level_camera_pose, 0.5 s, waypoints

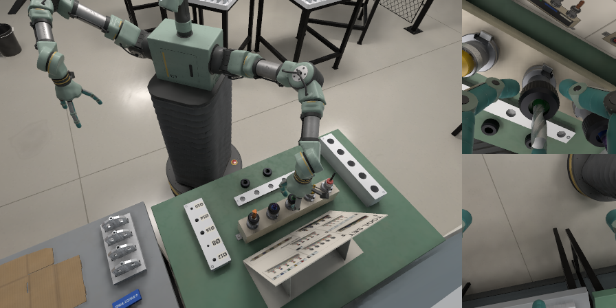R -624 806 818, 0 100 0, 95 0 -32, 142, tips 0 -82 147, 71 41 147, -71 41 147. L 241 908 466, 0 100 0, -8 0 -100, 48, tips 0 32 147, 27 -16 146, -28 -16 146. Base. Camera 1044, 1 80 59, 100 -1 0
R344702455500600500595500468142t500500500i500500500m500500500 L560727367500600500492500400048t500500500i500500500m500500500 B500500500

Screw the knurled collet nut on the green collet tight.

L560727366500600500590500456047t500499500
